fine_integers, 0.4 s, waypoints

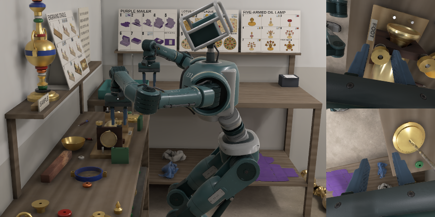R 320 -321 954, -1 -1 -100, 100 0 -1, 40. L 418 170 895, 0 0 -100, 100 3 0, 39. Base. Camera 180 1933 1420, 3 -97 -25, -100 -3 1
32028,-32068,95437,22214,22203,-133,4009,41836,17014,89465,21871,22506,27,3884,0,0,0

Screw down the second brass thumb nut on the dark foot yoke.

32043,-32038,95455,22215,22201,-129,4009,41819,17007,89484,9491,29936,35,3884,-3,-19,-3
